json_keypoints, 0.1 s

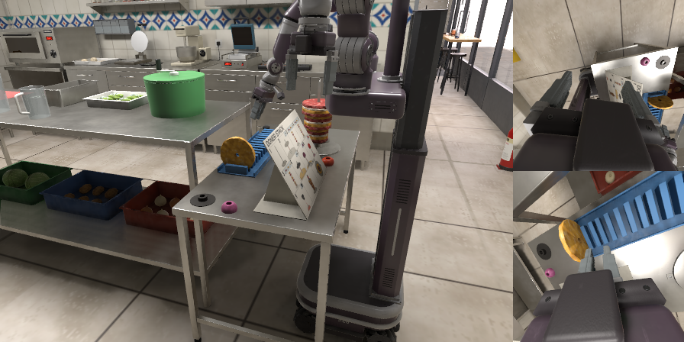R 469 -55 932, 36 12 -92, -22 -95 -21, 20. L 126 479 1168, 2 10 -99, 93 -37 -1, 94. Base. Camera -49 1300 1328, 33 -85 -41, -94 -35 -3
{"right": {"points": [425.1, -69.8, 1042.6, 473.2, -36.6, 935.9, 464.6, -74.4, 927.6]}, "left": {"points": [123.0, 466.7, 1287.5, 178.9, 457.9, 1167.3, 72.8, 499.5, 1168.9]}, "base": [0.0, 0.0, 0.000]}

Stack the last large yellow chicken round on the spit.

{"right": {"points": [441.2, -29.8, 1033.0, 479.5, 2.3, 922.1, 473.6, -36.5, 916.0]}, "left": {"points": [122.9, 466.3, 1287.7, 178.8, 457.5, 1167.5, 72.7, 499.1, 1169.1]}, "base": [0.2, -0.1, 0.000]}
